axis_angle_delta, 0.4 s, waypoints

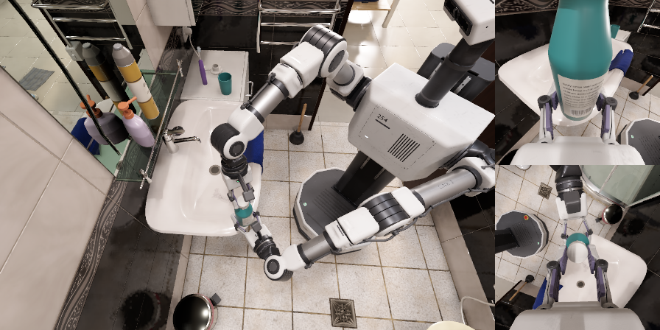R 663 -166 243, 9 28 -96, 96 -29 1, 34. L 662 -174 106, -18 -95 -26, -98 18 0, 55. Camera 824 57 904, -33 -39 -86, -75 66 -2

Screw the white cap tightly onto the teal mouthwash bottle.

right position: 0.2 -0.2 -0.1; rotation: 0.00 0.01 -1.00 50.1; gripper: 0.0
left position: 0.5 -0.3 0.1; rotation: -0.45 0.35 0.82 0.5; gripper: 4.5
